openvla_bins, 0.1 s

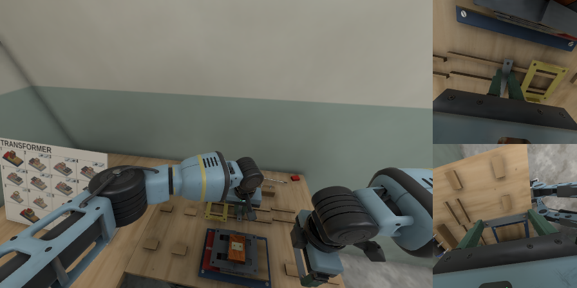R 214 283 392, 1 79 62, -16 61 -78, 95. L 86 245 567, -1 78 62, -99 -10 11, 15. Head 0 38. Camera 565, 0 -79 -62

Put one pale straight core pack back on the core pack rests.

128 128 128 128 128 128 198 128 128 128 127 128 128 116 128 128
